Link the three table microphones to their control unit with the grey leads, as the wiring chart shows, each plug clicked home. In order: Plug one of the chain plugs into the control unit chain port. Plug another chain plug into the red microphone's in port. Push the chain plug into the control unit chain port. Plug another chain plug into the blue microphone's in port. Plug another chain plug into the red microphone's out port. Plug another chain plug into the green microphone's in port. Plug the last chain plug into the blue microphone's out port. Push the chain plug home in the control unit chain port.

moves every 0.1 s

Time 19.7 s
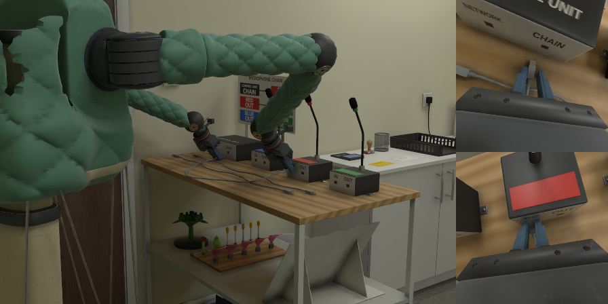C511 R559621800551579535556500417014e560508677 L490627885546579541567499426021e357529818

L500498498501500500479
hold
L500498498500500500500
hold
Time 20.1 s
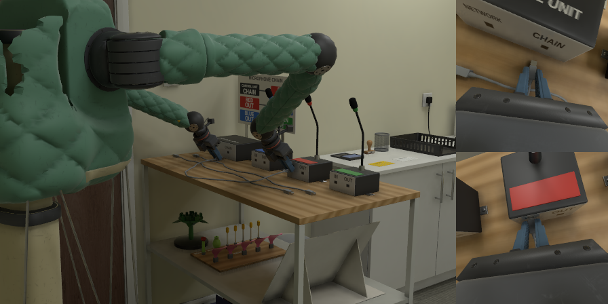C511 R559621800551579535556500417014e560508677 L490627885546579541567500426014e357529818

L500497498
L500495498
L500492497500502500500
L501488497500505500500
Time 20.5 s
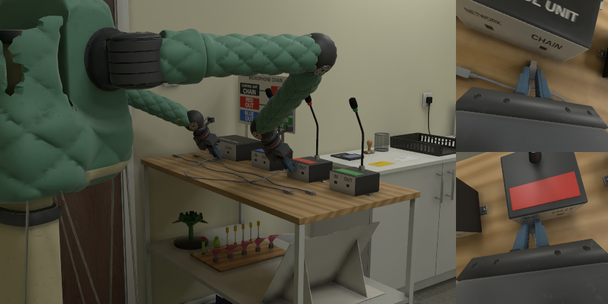C511 R559621800551579535556500417014e560508677 L490626885547579541566500425014e356529818

L503484497500508500500
L505485498500509500500e514497500
L506490499500508500500
L506494499
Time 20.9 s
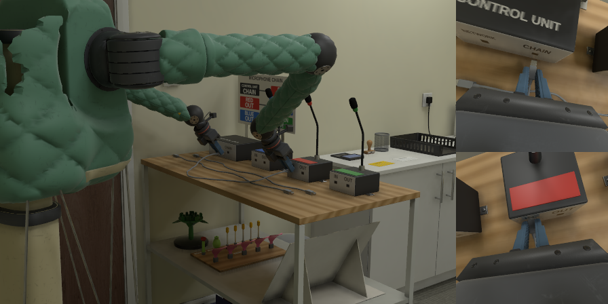C511 R559621800551579535556500417014e560508677 L493621885552579534556499417014e357525818

L503497500
hold
hold
L500497497
hold
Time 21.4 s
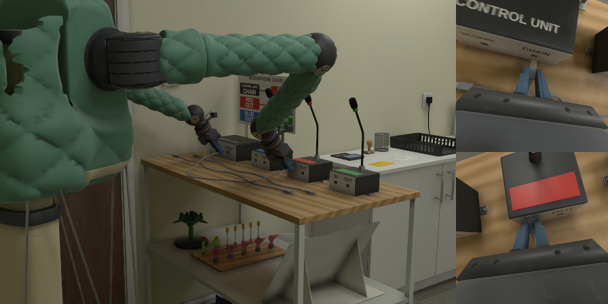C511 R559621800551579535556500417014e560508677 L493621885552579534556499417014e357525818

hold
L500498498
L501498499
L503499500
L505499501
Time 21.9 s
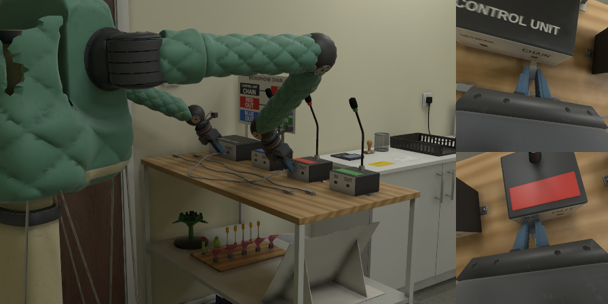C511 R559621800551579535556500417014e560508677 L494621886552579534556499417014e358525818

L506498501
L505497502
L505497502
L507497504
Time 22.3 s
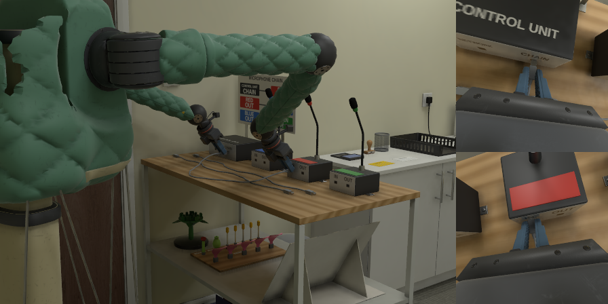C511 R559621800551578535556500417014e560508677 L495621886551580533556499417014e360526818

L510498506
L514498509
L516498511
L515499510
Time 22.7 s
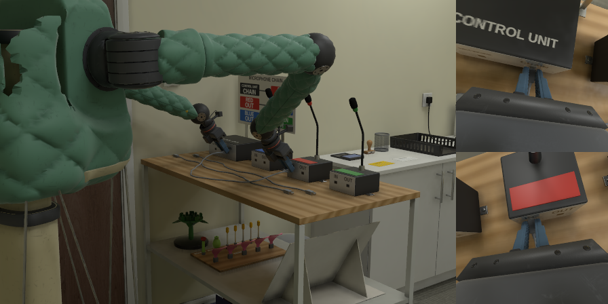C511 R559621800551578535556500417014e560508677 L499620889551580533556499417014e365527817

L508500503
L503499499
L498499495
L496499494
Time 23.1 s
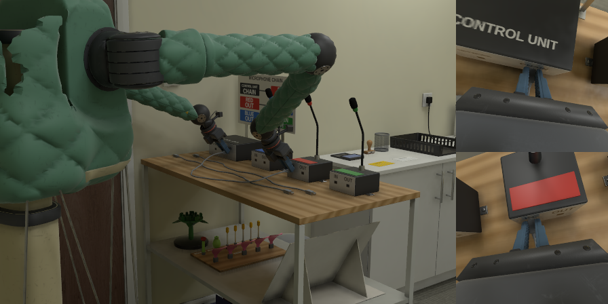C511 R559621800551579535556500417014e560508677 L499621889552578535556500417014e365527817

L496499493
hold
R502498498
hold
R502498498500500500513 L497499494499501501513
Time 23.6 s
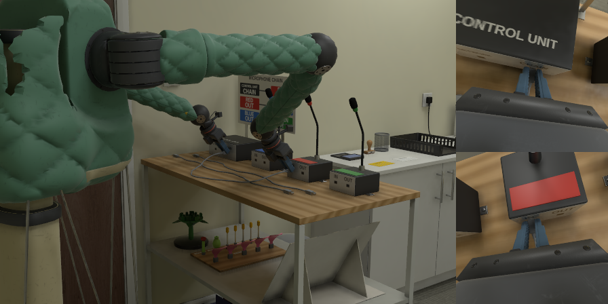C511 R559621800551579535556500417014e560508677 L499621889552578535556500417014e363527817

hold
hold
hold
hold
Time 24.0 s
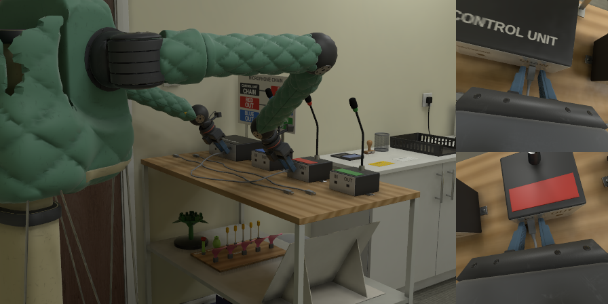C511 R559620799551579535556500417027e560507677 L498621888552578534556499417027e362527817

hold
R499497498 L499496498
R497490496 L496489497
R494481488501503500500e499494502 L487479497500497500500
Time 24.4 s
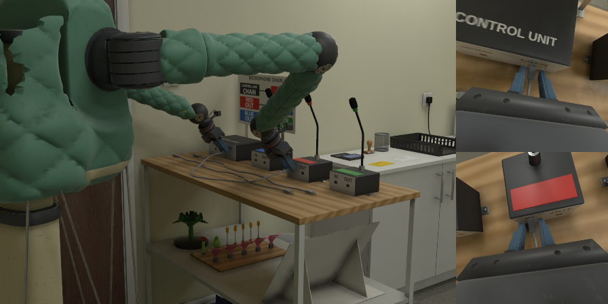C511 R558618799551579534556500417027e560507676 L497618888551579534556499417027e361526818

R491472477501508500500e501486497 L475471498500491500500
R491471468500516500500 L467471502500483500500e484491502
R492478463499526500500 L463478506500474501500e487503500
R495486460499532500515 L461485510500468501515e492507499
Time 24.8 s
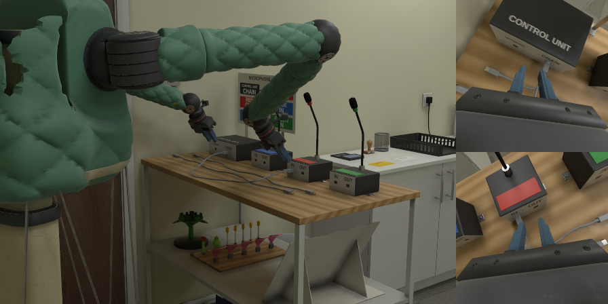C511 R554608785559578519529500404027e562499673 L482608890539579548578499438027e350520819

R497492457499536500500 L458493513500465500500e499507500
R498496455500536500500 L458495514500465500500
R497498452500537500500 L456497514500464501500
R497500452499536500500 L456499513500464501500
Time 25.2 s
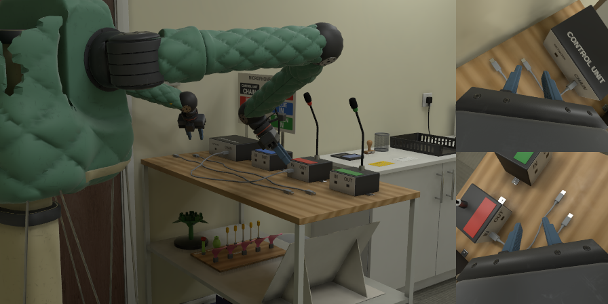C511 R553607766561578486477501403042e563501671 L463607897510579561599499485042e345521819

R496503456499536500500e501519499 L458502512500464501500e518509499
R496506460499536500500e501520500 L461506511500464501500e524510499
R496508468499533500500e501522500 L469508508500467501500e530513499
R497508475500529500500e500523502 L475508505500471501500
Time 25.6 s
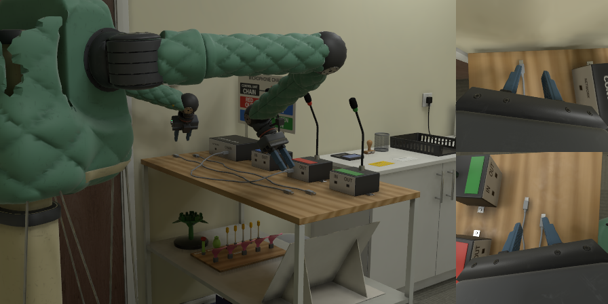C511 R552609751547578459433500426042e565507667 L448610902479579558593499535042e349523819

R497508481500524500500e499518503 L482507503500476501500
R497507487500517501500e498515504 L489506501500482501500
R498506491500511501500e498516504 L493506499500489500500
R499504495500506500500e497513506 L496503499501494500500
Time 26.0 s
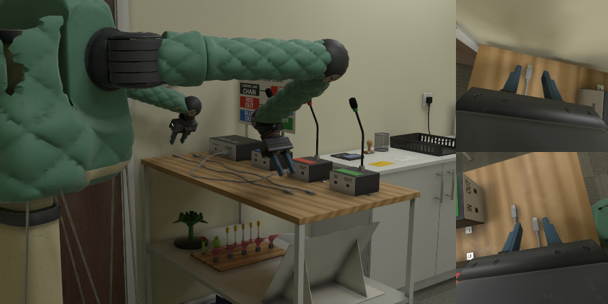C511 R551613746535579449418500443042e566512665 L443613903466579551583499556042e354526818

R500502497e496508508
Re496504508
L500498499
hold
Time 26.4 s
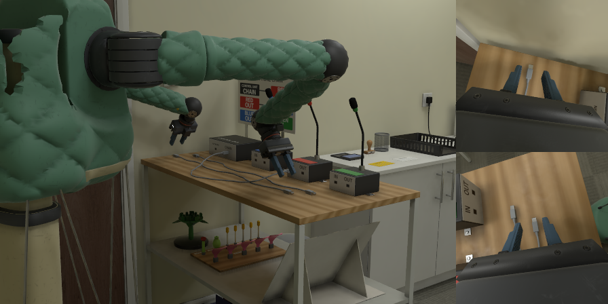C511 R551613746535578449418500443042e566512666 L443614903465579551582499557042e355527818

hold
hold
L500497499
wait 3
R500504498500500500483 L500502500500500500483
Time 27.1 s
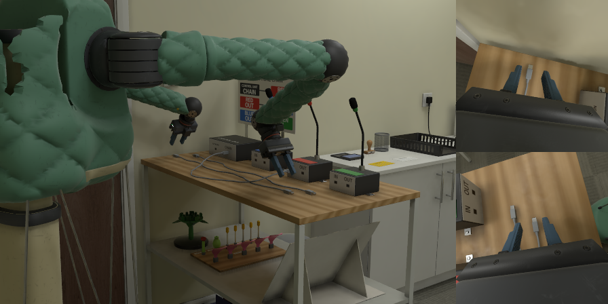C511 R551613746535578449418500443042e566512666 L443614903465579551582499557042e355526818

R500510497 L499508501
R500518496500501500500 L498517500
R501523496 L498522500500499500500
R501522497500501500500 L499521500
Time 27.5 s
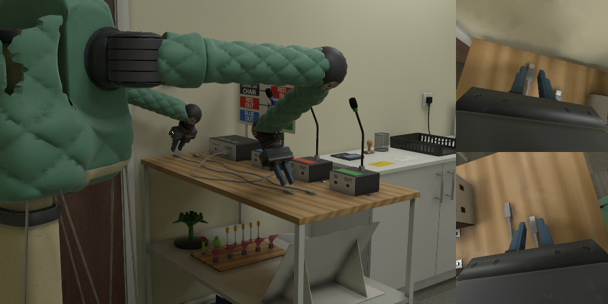C511 R551622745535578448417500444025e565517666 L442622904465579550582500558025e357531817

R500517498 L500516499
R499512498 L500510499
R500506498501500500475 L500505498500500500475
L500501498
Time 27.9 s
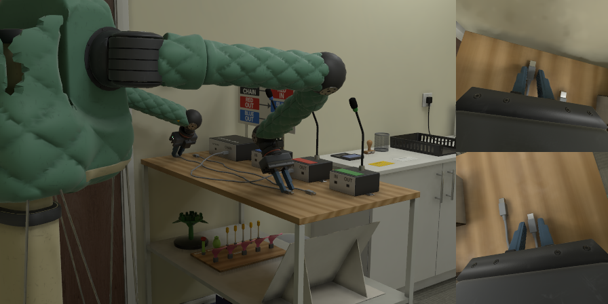C511 R551627745534578448417500445025e565521667 L443627904465579550582500558014e359534817

R500500499500500500500
R500499499
hold
hold
R500498499 L500497498
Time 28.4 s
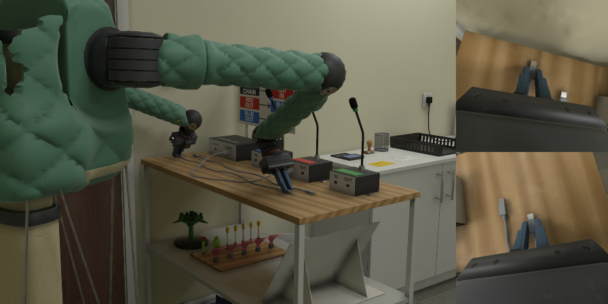C511 R551627745534578448417500445014e565521667 L443627904465579551582500558014e359534817

R500493499 L501492497
R500487500500499500500 L503485495500502500500
R501479503500493500500e497489508 L512476488500508500500
R502473507500486500500 L521472480500516500500
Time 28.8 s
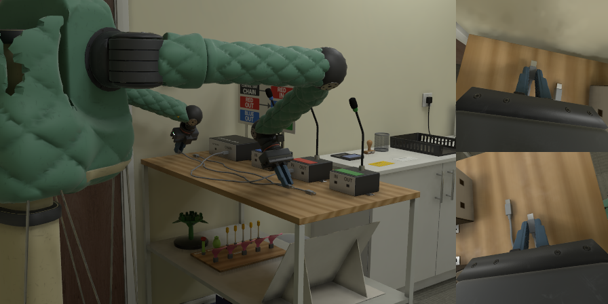C511 R551621747538578451421500439014e565517667 L446620901469579553586500550014e356531817

R502475511500479500500 L530474473500523500500
R503480514500474500500 L536479468500529500500e500490502
R504485517500471500500 L543484464500531500500e504492501
R504488519500471500500 L544488463500529500500e507496500
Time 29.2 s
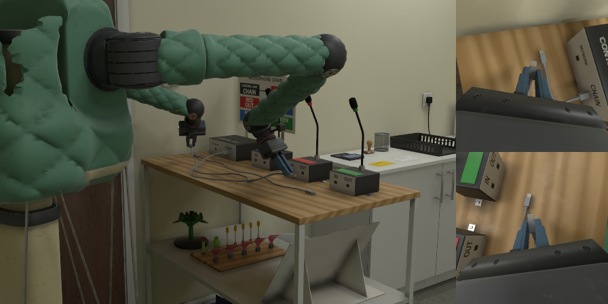C511 R553614752552578466445500416014e565509667 L460613889490579561599500516014e351524819

R504490521501471500500 L547491460500529500500e512499500
R503492522501471500500 L548493458500528500500e513500499
R503494522500471500500 L547496458500527499500e516503499
R503497523500471500500 L547497459500527499500e521503499
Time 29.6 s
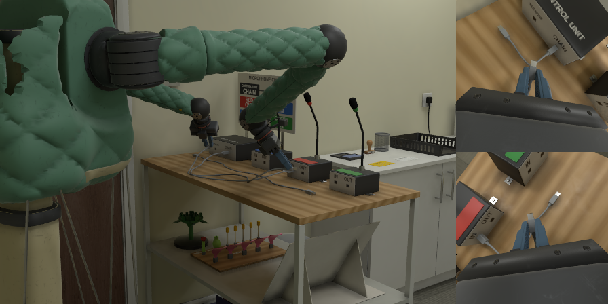C511 R554611764562578494492499400014e565502667 L483611870519578559595500469014e353522819

R504501523501471500500 L548501458499528500500e522505498
R505501523501471500500 L548501459499528500500e527504498
R505504522500471501500 L547504461500529500500e527506497
R504506520500473501500e503513493 L544506465500528499500e528507496
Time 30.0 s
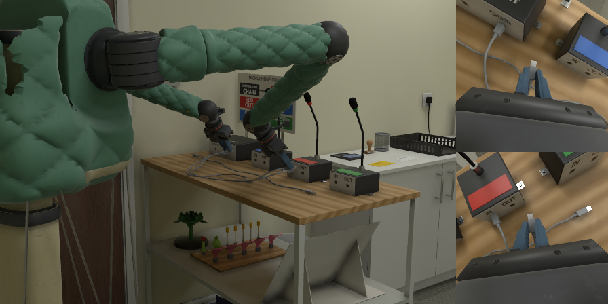C511 R556612774559579520534499406014e566500665 L503612853541579546574500433014e361522818

R506508520501476500500e507524489 L541508470500524499500e532507496
R508512518501480500500 L537510474500520500500e535509495
R509513515501488500500 L531511483500512500500e534511494
R509513512 L523511491e531513493
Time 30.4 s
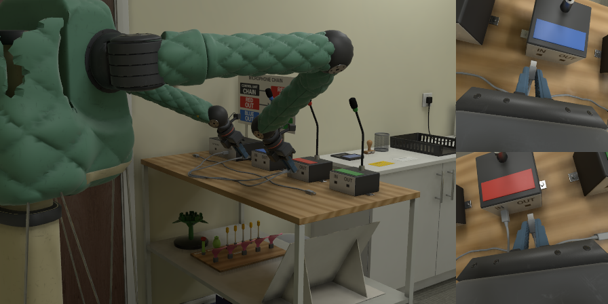C511 R560618782552578534556499417014e568506662 L518618844551579535556500417014e371524817

R507510507 L514510496e524513493
R504504503 L506506500e518510495
R500502500 L502503500
hold
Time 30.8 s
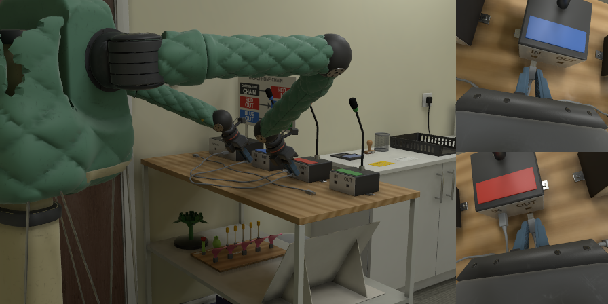C511 R562621784552578534555500417014e567508663 L522621844551579535556500417014e376526815

hold
hold
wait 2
L498499499
R498498500 L497500499
